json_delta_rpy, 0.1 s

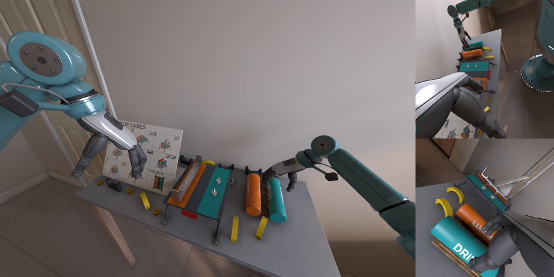R 590 -290 868, 0 0 -100, 31 95 0, 67, tips 15 6 125, 24 88 125, 6 88 125. L 438 215 1086, -18 38 -91, -39 82 42, 95, tips 15 8 124, 17 -105 124, 6 -100 125. Base. Head -1 28. Camera 196 -2 1303, 88 -2 -48, -2 -100 0

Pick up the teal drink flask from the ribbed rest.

{"right": {"position": {"x": 0.0, "y": 0.1, "z": -4.6}, "grip": 0.70}, "left": {"grip": 1.00}}
